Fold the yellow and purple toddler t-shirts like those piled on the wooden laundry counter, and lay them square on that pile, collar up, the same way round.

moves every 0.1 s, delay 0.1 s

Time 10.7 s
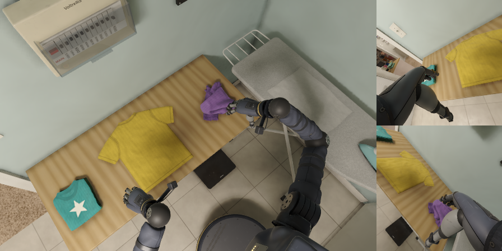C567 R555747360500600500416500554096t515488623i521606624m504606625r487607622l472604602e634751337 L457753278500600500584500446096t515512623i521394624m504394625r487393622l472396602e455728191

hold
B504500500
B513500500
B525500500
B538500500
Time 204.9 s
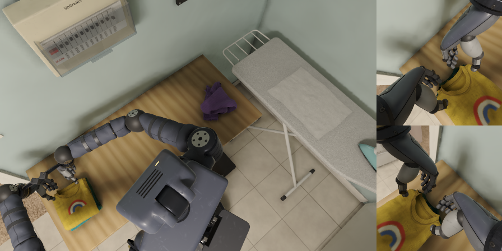C567 R366793305522587455420542543045t515517625i521577626m504577625r488577622l473579609e447737354 L347793290540586469526457414045t515483624i521423625m504423625r487422622l472421609e381732222

R499478501509500507500 L499478502509500507500
R502471498510500508500e499483510 L502471497510500508500
R507465493511500509500 L506465491511500509500
R510463488510500508500 L510464488510500508500
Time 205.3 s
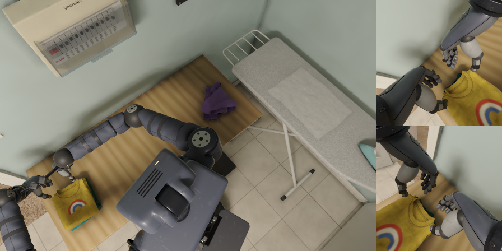C567 R365783306512594468417527548045t515517625i521577626m504577625r488577622l473579609e447732357 L347783290529594482530473409045t515483624i521423625m504423625r487422622l472421609e381731212

R507476490506500505500 L508476491506500505500
R502492497 L503491497502500501500
hold
R499501502
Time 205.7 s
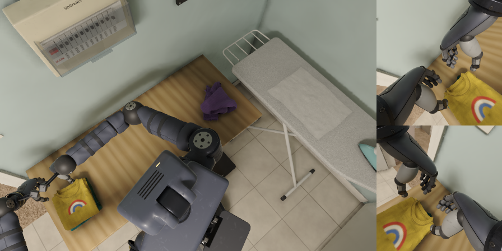C567 R368775303505597475415517550045t515517625i521577625m504577625r488577622l473579609e446727358 L349774287523597489532482407045t515483624i521423625m504423625r487422622l472421609e382729201

hold
hold
R501499498
R501499499 L501499499
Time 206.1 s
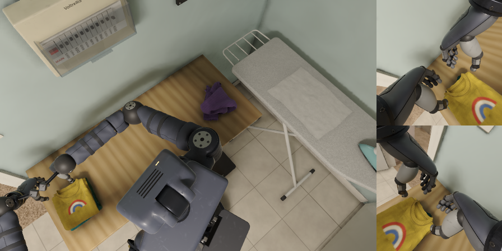C567 R368775303506597475415518550045t515517625i521577625m504577625r488577622l473579609e446727358 L349775287523597489532482407045t515483624i521423625m504423625r487422622l472421609e382729201

hold
R500500500 L500500500
hold
hold
R506497496502494503500 L498496495502502502500
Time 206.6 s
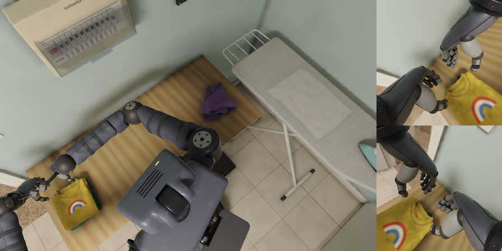C567 R368774303506597475415518550045t515517625i521577625m504577625r488577622l473579609e446727358 L349774287523597489532482407045t515483624i521423625m504423625r487422622l472421609e382729201

R511495492504488505500 L496492490504504504500
R513495491506486506500 L495489487504505504500
R513496490506485507500 L495489486504505504500
R512496489505485507500e505496509 L495490487504505504500
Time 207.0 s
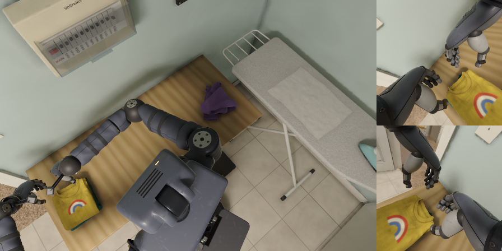C567 R371773300503598481408510538045t515517625i521577625m504577625r488577622l473579609e447727360 L347772284519598492528487405045t515483624i521423625m504423625r487422622l472421609e383728196

R511498490505486506500e504495508 L495491486504504504500
R510499489505486506500 L495491485504504504500e504494484
R511500488505486506500 L496491485504505504500
R511499487505485506500 L496491484504505504500
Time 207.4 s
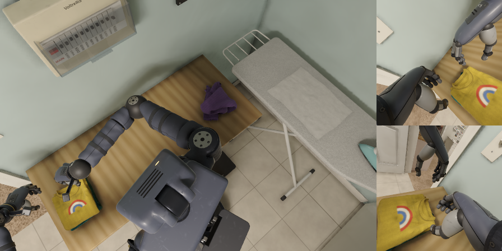C567 R376772296496599489402498518045t515517625i521577625m504577625r488577622l473579609e449725364 L345768278512599497522494403045t515483624i521423625m504423625r487422622l472421609e385727190

R511500487504485507500 L496492484504504504500
R510501488501486508500 L495490483503503503500
R509504488499486508500 L495491482502501503500
R508506486498486508500 L495491481
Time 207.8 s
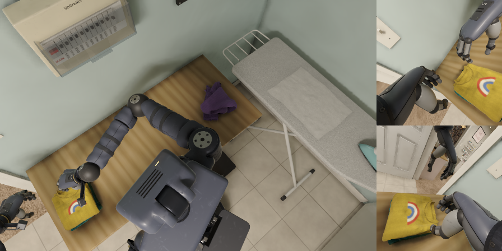C567 R380772290487599492401487496045t515517625i521577625m504577625r488577622l473579609e451726366 L343764271506600502516501401045t515483624i521423625m504423625r487422622l472421609e387725183

R507508485498486509500 L496492480501500502500
R505511484498486509500 L497491480502500502500
R504512483498486508500 L497492480502500502500
R503514482498486508500e504511499 L497493479
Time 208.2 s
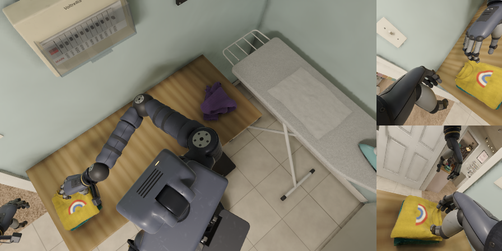C567 R382776284477596486407474475045t515517625i521577625m504577625r488577622l473579609e455731368 L341760263503600504516504401045t515483624i521423625m504423625r487422622l472421609e390723176

R503516481498486509500e504512498 L497493479501500501500
R502517480499486509500e503515495 L498493480502500501500
R501518480499486509500 L498493480502500502500
R501519479498486509500 L498493479
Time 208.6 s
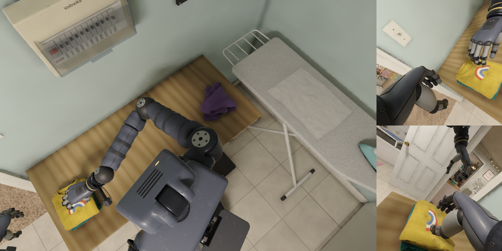C567 R383782275469593479418462457045t515517625i521577625m504577625r488577622l473579609e456737367 L339757254501600507516507401045t515483624i521423625m504423625r487422622l472421609e394721170

R501519480498487508500 L498494480501500501500
R500513488499492505500 L499496488501500501500
hold
R500500500
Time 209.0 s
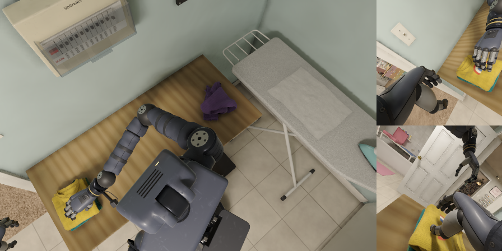C567 R383789267463588471431453444045t515517625i521577625m504577625r488577622l473579609e457743363 L338754246499600509516509402045t515483624i521423625m504423625r487422622l472421609e397719165

hold
hold
hold
R499500501 L500501500
hold
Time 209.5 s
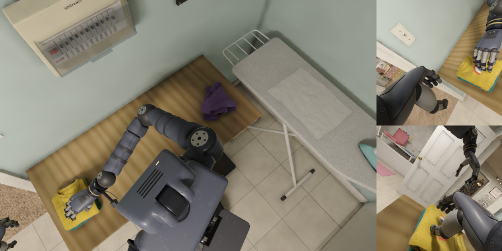C567 R383789267463588471431453444045t515517625i521577625m504577625r488577622l473579609e457744363 L339754246499600509516509402045t515483624i521423625m504423625r487422622l472421609e397719165

hold
hold
Rt504502500i500504500
Rt529517498i501522498m499512503r500505501l499501500
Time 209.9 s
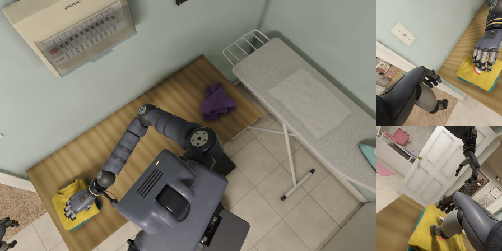C567 R383789267463588471431453445045t515517625i521577625m504577625r488577622l473579609e457744363 L338755247499600509516509402045t515483624i521423625m504423625r487422622l472421609e397719165

Rt549539486i503541491m499539500r499517501l497508499
Rt548558468i505554478m500560488r496548491l493522494
Rt520566456i504541477m501559476r496552483l490533484
Rt490554460i502521485m501537478r497540481l492529483
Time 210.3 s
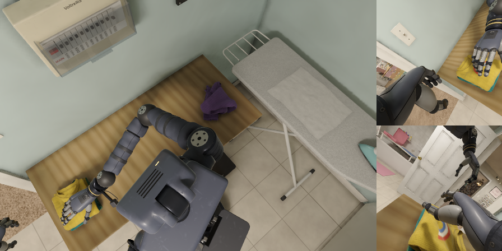C567 R383789267463588471431453445050t570562604i525627612m504627621r485611620l468595606e457743363 L338755247499600509516509402045t515483624i521423625m504423625r487422622l472421609e397719165

Rt486529479i501508492l495518486
Rt488511493i501506494m500505494r499510492l498508493
Rt495503499r499507494l498506493
R499504500499499501500r499505494
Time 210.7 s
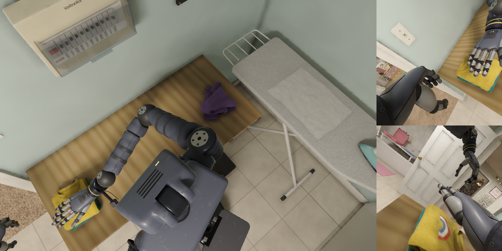C567 R383789267463588471431453445029t558603574i527642598m504652603r483641602l461619589e457743363 L338755247499600509516509402045t515483624i521423625m504423625r487422622l472421609e397719165

R497512500498499502500
R495519501498500503500
R495521500498500503500
R496520500498500503500
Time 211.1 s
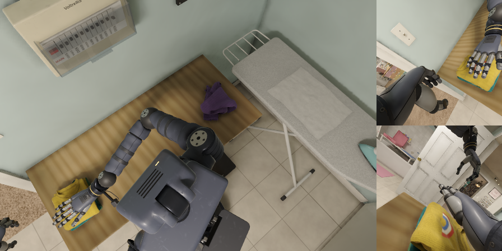C567 R381795267461586468433450445029t556604574i527643597m504653602r482644597l460622585e460748362 L338755247499600509516509402045t515483624i521423625m504423625r487422622l472421609e397719165

R496520500497500503500
R497519500r500500501
R499516500499500501500
R500513501
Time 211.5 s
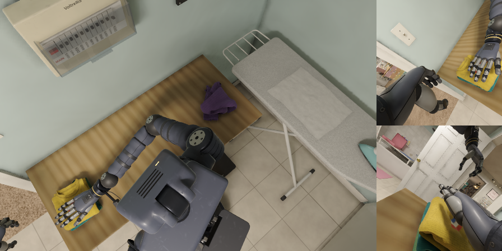C567 R379803267458584466435446447029t556604574i527643597m504653602r482645597l460622585e464757357 L339755247499600509516509402045t515483624i521423625m504423625r487422622l472421609e397719165

R500513501
R500513500
R500512499r500500499
R500512500
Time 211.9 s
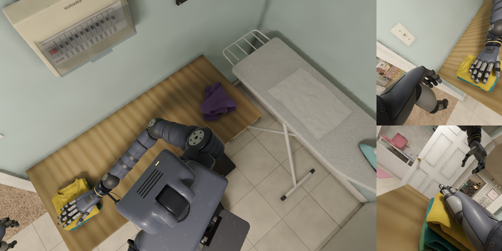C567 R379809267458584465435446447029t556604574i527643597m504653602r482644598l460622585e466761355 L338755247499600509516509402045t515483624i521423625m504423625r487422622l472421609e397719165

R500512500
R500513500r500501500
R501513500
R501513501
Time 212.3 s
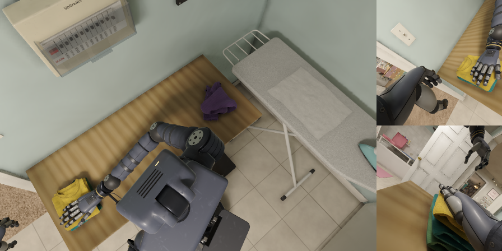C567 R379814267458584465435445447029t556604574i527643597m504653602r482645597l460622585e468764352 L338755247499600509516509402045t515483624i521423625m504423625r487422622l472421609e397719165

R500513500
R500510500
hold
hold
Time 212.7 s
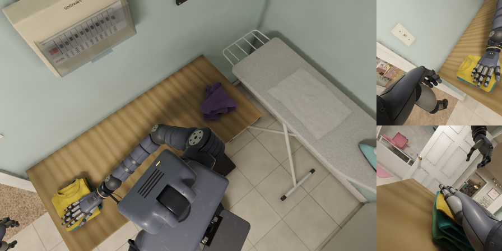C567 R380817267458584465435445447029t555604574i527644597m504653602r482645597l460623585e469766350 L339754247498600509516509402045t515483624i521423625m504423625r487422622l472421609e397719165

L498501500
hold
R500506501501501500500
R501506502503501498500
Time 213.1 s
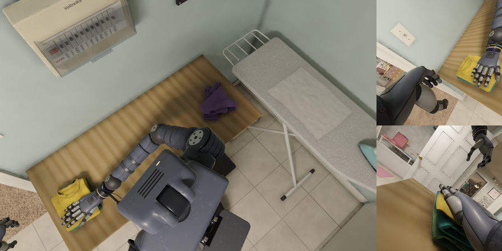C567 R380817267459584465435446447029t555604574i527644597m504653602r482645597l460623585e469766350 L339755247499600509516509402045t515483624i521423625m504423625r487422622l472421609e397719165

R502505502504500496500t501499500
R502504503504500495500i500499500
R502503503505500495500r500499500
R503502502505500495500t502499500l500500501e485482505
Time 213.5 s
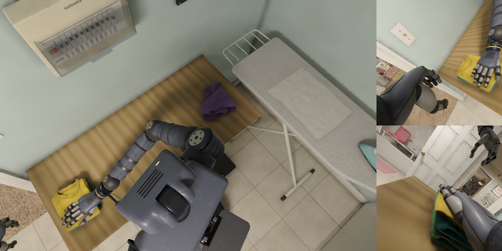C567 R380818268464588470431453444030t555604574i527644596m504653601r482646597l460623584e464761352 L338755246499600509516509402045t515483624i521423625m504423625r487422622l472421609e397719165

R503502503504500496500i500499502m500500501
Rr500498502
Ri500498503
Ri500497503m500498502
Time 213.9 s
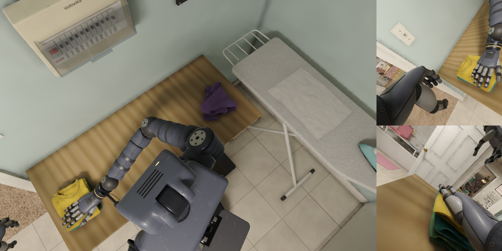C567 R381817269467591474430458442031t556603574i527645595m504655601r482645596l460624584e460755354 L338755246499600509516509402045t515483624i521423625m504423625r487422622l472421609e397719165

Ri500497504r500498503
R501504501m500498502
Ri500497504
Rt500500501
R501502501t499500500m501499502
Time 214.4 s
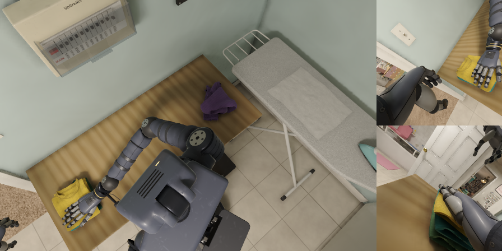C567 R381817269467591474430458442030t556603574i526644596m504653602r482645597l460624585e460756354 L339755246499600509516509402045t515483624i521423625m504423625r487422622l472421609e397719165

R501495501t498501500i500496503
R501486501t497501500
R500480502i501498502m501500500
R500478502t501500500i501500500m500502497r500500499l500500499
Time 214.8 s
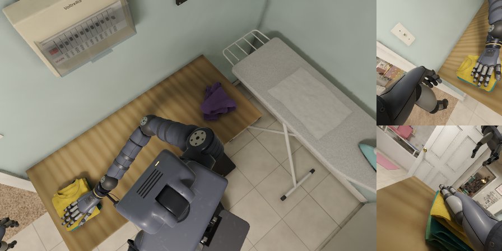C567 R381813269468591474430458442027t554604574i526640599m505653603r482644599l460623585e459754356 L338755246499600509516509402045t515483624i521423625m504423625r487422622l472421609e397719165

R496480505i500502498r500501499
R492483509i500502498m499500499l500500499
R489487514i500502498
R488491516
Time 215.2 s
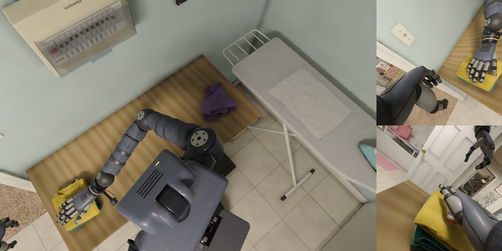C567 R379805272468591474430459442029t556604574i527643597m504654601r482645598l460623585e456746359 L338755246499600509516509402045t515483624i521423625m504423625r487422622l472421609e397719165

R487498516
R488505515
R489511514
R491515512
